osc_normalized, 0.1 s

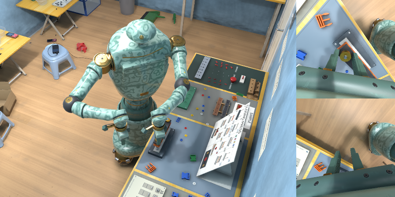R 492 -267 118, 0 0 -100, -100 -1 0, 27. L 565 -82 126, 0 0 -100, -99 15 0, 35. Base. Camera 1425 -498 1479, -63 26 -73, 38 93 1

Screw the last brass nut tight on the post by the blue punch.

[0.000, 0.000, 0.000, 0.000, 0.000, 0.000, 0.51, 0.000, 0.000, 0.000, 0.000, 0.000, 0.000, 1.00, 0.000, 0.000, 0.000]
